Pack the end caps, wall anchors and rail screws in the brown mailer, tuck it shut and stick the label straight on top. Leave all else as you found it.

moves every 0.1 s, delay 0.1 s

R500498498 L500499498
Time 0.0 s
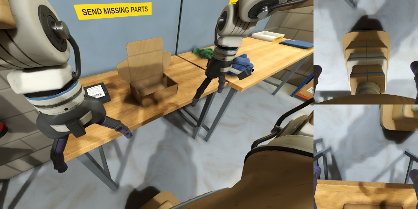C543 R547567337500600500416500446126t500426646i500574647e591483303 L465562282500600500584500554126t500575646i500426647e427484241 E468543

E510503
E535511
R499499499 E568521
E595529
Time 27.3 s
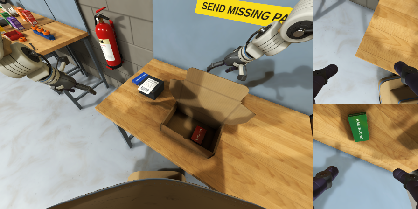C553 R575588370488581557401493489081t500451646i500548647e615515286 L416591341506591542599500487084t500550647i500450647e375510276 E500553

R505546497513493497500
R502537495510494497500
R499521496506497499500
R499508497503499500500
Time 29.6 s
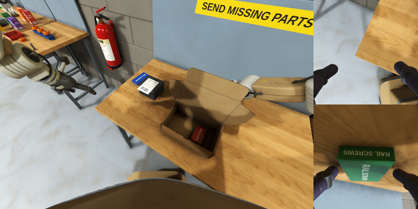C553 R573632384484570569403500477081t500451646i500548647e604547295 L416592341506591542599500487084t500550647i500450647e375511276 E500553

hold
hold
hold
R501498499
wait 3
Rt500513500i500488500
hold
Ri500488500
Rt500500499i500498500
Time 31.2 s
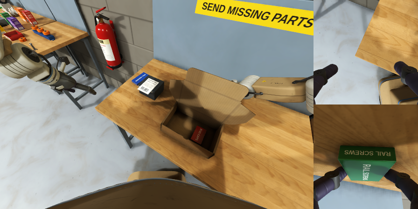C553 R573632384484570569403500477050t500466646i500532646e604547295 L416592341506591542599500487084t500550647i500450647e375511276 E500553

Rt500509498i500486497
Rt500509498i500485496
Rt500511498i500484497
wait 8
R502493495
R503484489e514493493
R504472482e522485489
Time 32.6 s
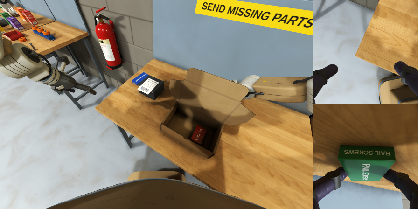C553 R573630383484570569403500477050t500466646i500532646e607545294 L416592341506591542599500487084t500550647i500450647e375511276 E500553

R505461477e526477486
R505452475499500500500
R504449475
R500446482497500500500
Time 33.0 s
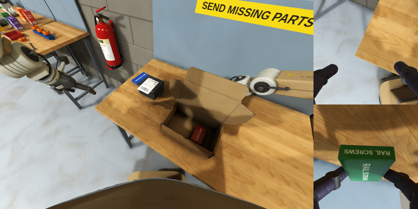C553 R575613374484571569403500478050t500466646i500532646e619533286 L416591341506591542599500487084t500550647i500450647e374510276 E500553

R495445492495501501500
R489444498494501501500e490465505
R482443499494501500500
R478446495494501499500
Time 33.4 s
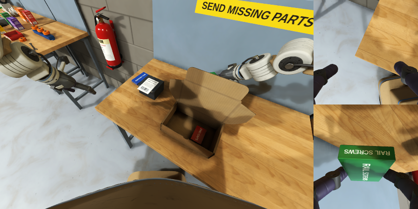C553 R572592370484575565402498478050t500466646i500532646e617519286 L416591341506591542599500487084t500550647i500450647e375510276 E500553

R474449490494501500500
R470452485495502500500
R467456482496502499500
R465459480496502499500e471467505
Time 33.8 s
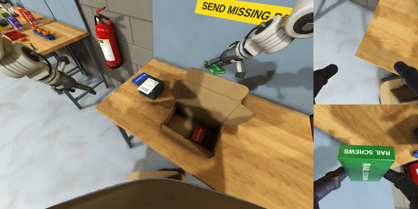C553 R561571366486579560402497480050t500466646i500532646e609507288 L416591341506591542599500487084t500550647i500450647e375510276 E500553

R463462478496502499500e467466503
R460465475497502499500e465467501
R458471472497502498500e463472500
R456477471497502498500e459472498
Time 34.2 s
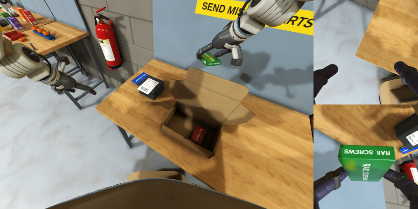C553 R545557356489582556401498483050t500466646i500532646e596493288 L416592341506591542599500487084t500550647i500450647e375511276 E500553

R455483470497503498500e454470494
R456492470497503498500e454476493
R456503468497504498500e451481493
R462517469497504498500e455492498
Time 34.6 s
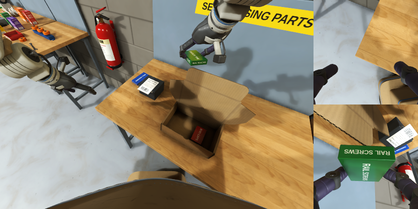C553 R526552344494584553401501488050t500466646i500532646e576482285 L416592341506591542599500487084t500550647i500450647e375510276 E500553

R470529471497504498500e461503505
R482539474497504499500e471513511
R493546476497504499500e480517514
R503549478497503500500
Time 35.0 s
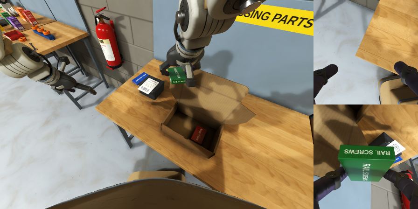C553 R515566332500587550400503494050t500466646i500532646e563485288 L416592341506591542599500487084t500550647i500450647e375510277 E500553

R509549479497503501500
R511549480496502501500
R511550480496502501500
R510545483496502502500e497527515
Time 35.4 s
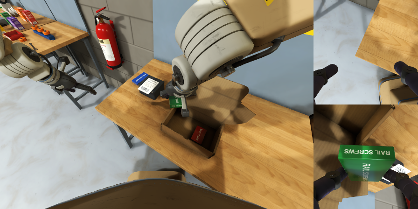C553 R518588324501589546400503498050t500466646i500532646e560496295 L416592341506591542599500487084t500550647i500450647e375510276 E500553

R508538485497501502500e498524512
R505525489498500502500e499517508
R503511494e500509504
hold
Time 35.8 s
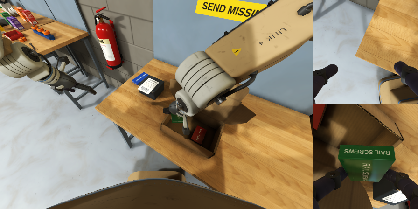C553 R521602319500591542400500499050t500466646i500532646e559503299 L416592341506591542599500487084t500550647i500450647e375510276 E500553

hold
hold
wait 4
B500501497
B499502487
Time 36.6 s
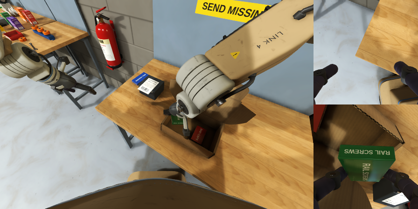C553 R521602319500591542400500499050t500466646i500532646e560503299 L416592341506591542599500487084t500550647i500450647e375510277 E500553

B499505474
R502499499 B499507461
B498509449
B498511438
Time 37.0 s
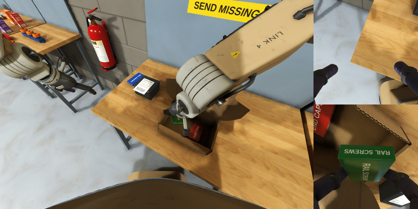C553 R521602319500591542400500499050t500466646i500532646e561503297 L416592341506591542599500487084t500550647i500450647e376510279 E500553

B498513431
B498514425
B497514424
B497514424
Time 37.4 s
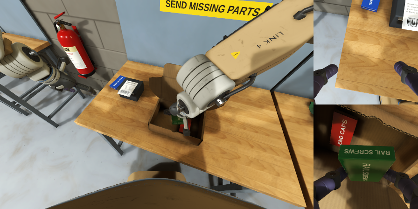C553 R521602319499591542400500499050t500466646i500532646e561503297 L416592341506591542599500487084t500550647i500450647e376510280 E500553

B498513429
B498511435
B498510442
B498508455
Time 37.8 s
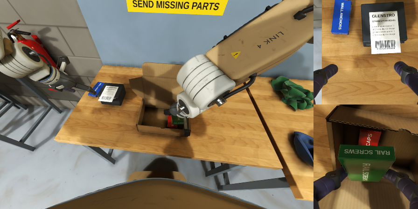C553 R521602319499591542400500499050t500466646i500532646e561503298 L416592341506591542599500487084t500550647i500450647e376510278 E500553

B499506466
B499504481
hold
hold
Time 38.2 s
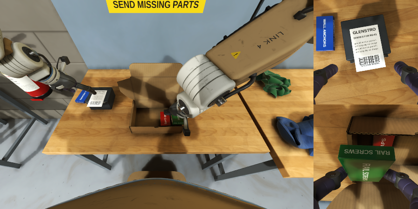C553 R521602319499591542400500499050t500466646i500532646e560503299 L416592341506591542599500487084t500550647i500450647e375510276 E500553

hold
hold
R496499505 L494503508
R490498512500501500500 L486507517
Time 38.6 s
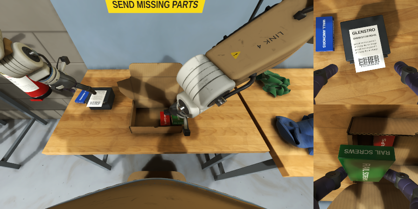C553 R521602319499591542400500499050t500466646i500532646e559504299 L416592341506591542599500487084t500550647i500450647e375511277 E500553

R483499518 L476511522
R479499519 L469514524e496519503
R480498516 L464515525
R483498511501499500500 L462515526
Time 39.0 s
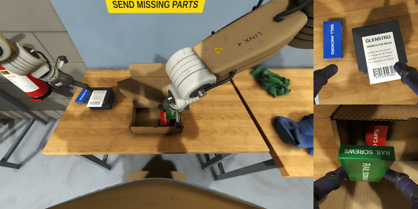C553 R513602327500591542400500500050t500466646i500532646e554506299 L405598351506591541599499487084t500550647i500450647e374517278 E500553

R491498505 L462515525501499501500
L465514524
L471511521501499501500
R502499499500500501500 L479508516
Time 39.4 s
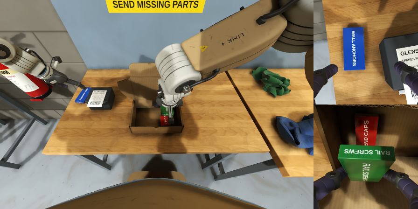C553 R510602329500591542400500499050t500466646i500532646e553507299 L389605363505591541599500488084t500550647i500450647e377522282 E500553

R501499499 L490503507
R501498499 L497499502
hold
hold
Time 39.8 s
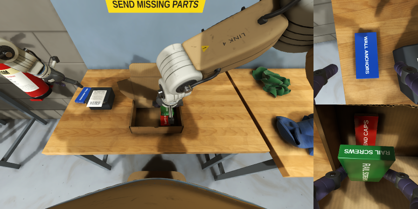C553 R510602329499591542400500499050t500466646i500532646e553507299 L384606366505591542599500488084t500550647i500450647e378523284 E500553

hold
hold
L502498498
R502499498 L503498498
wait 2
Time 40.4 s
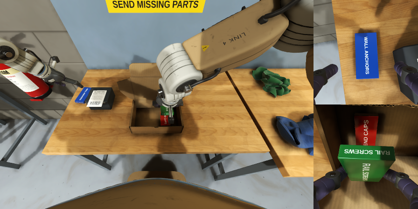C553 R510602329499591542400500499050t500466646i500532646e553507299 L385606366505591542599500488084t500550647i500450647e378523284 E500553

R501499499
hold
R500505500 L501505501
R499517503 L502518504
R499528506 L502529507
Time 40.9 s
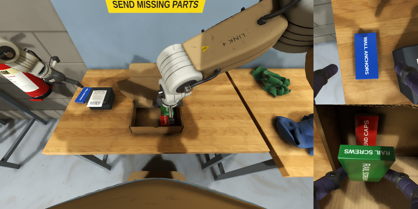C553 R510604330500591542400500499050t500466646i500532646e552510300 L385608367505591542599500488084t500550647i500450647e379526285 E500553

R500533507500499500500 L501535508
R501530505e497531507 L502535508
R501523502e498525505 L502532507
R501517500e500522504 L502526506
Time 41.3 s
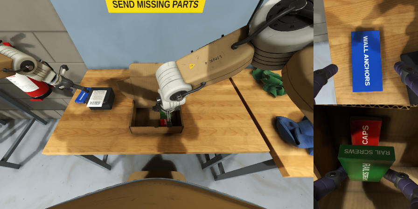C553 R509618333500591542400500499050t500466646i500532646e551521302 L385624370505591542599500488084t500550647i500450647e386536291 E500553

R501514498e502522504 L502519504
R501513499e501519503 L501512502500499500500
R502513499e499515502
R501510499
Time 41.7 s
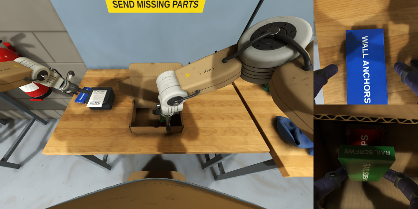C553 R509624333500591542400500499050t500466646i500532646e552528303 L385632373505591541599500489084t500550647i500450647e389541293 E500553

L501497498
R501500499
hold
R501499499
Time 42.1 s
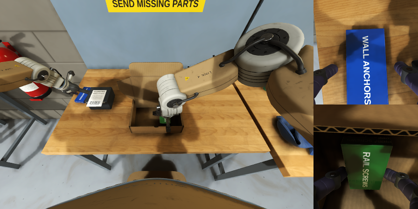C553 R509626333499591542400500498050t500466646i500532646e552529303 L385631373505591542599500489084t500550647i500450647e389541293 E500553

Rt500505499i500492499 Lt500490500i500511500
Rt500499500i500499500
Rt500498500i500502500 Li500511500
Rt500496500i500504500 Lt500495500i500510500
Rt500494500i500507500 Lt500494500i500505500
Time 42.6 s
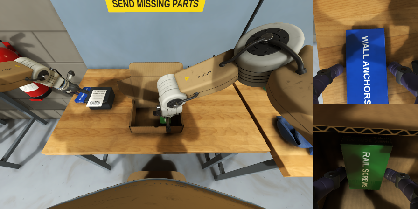C553 R509626333499591542400500498054t500464646i500534647e552529303 L385631373505591542599500489063t500541647i500461647e389541293 E500553

Lt500496500i500505500
Rt500498500i500504500 Lt500499499
Ri500501500 Lt500497499i500507499
Lt500492498i500512497
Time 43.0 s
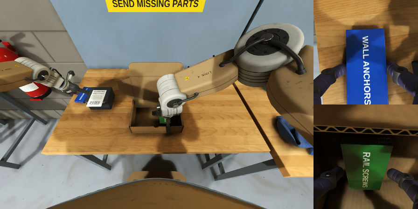C553 R509626333499591542400500498064t500459646i500540647e552529303 L385631373505591542599500489056t500538646i500466647e389541293 E500553

Lt500489498i500516496
hold
Lt500488498i500515497
hold
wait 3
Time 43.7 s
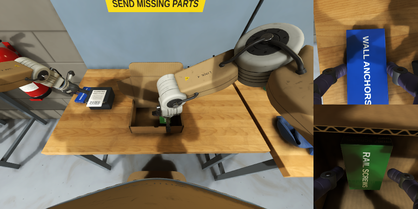C553 R509626333499591542400500498064t500459646i500540647e552529303 L385631373505591542599500489052t500536646i500467646e389541293 E500553

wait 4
R501492498 L501492496
R500480498 L501481493501501500500
R500466496 L501469490
R501456492499498499500 L500458487
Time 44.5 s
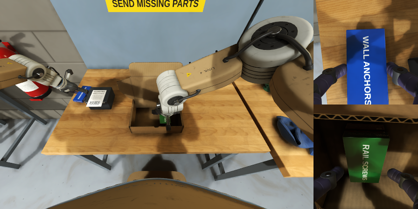C553 R509618332499591542400500498064t500459646i500540647e553523303 L385624371505590543599500488052t500536646i500467646e384535290 E500553

R511458494498490498500 L503453483
R528468500495479497500 L511452479
R541478504494471497500e562478499 L524463476499499500500
R545483505494469498500 L537481475498498501500
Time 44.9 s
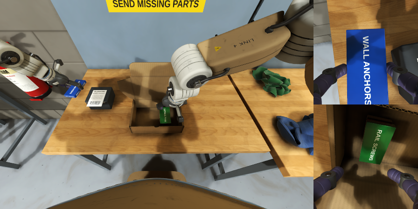C553 R519605332492593536404503472064t500459646i500540647e570512303 L390607363505590543599500489052t500536646i500467646e377523282 E500553

R544483505495469499500 L544493474499498501500
R544484505496468500500 L547497474499498501500
R542483507497468500500 L547497473e510493509
R540484509498468501500 L547498474499498500500e514491512
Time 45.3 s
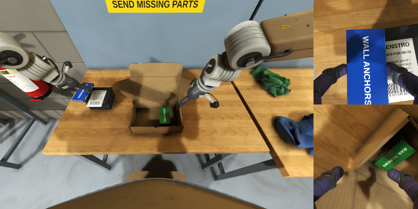C553 R536599334479595524427500432064t500459646i500540647e595509296 L408606353502591542600502491052t500536646i500467646e377521282 E500553

R535484515499467502500 L547499472
R527486519500468503500 L545499470499498500500
R521484524502468504500 L544500469
R516484526503468505500 L543500468500498500500
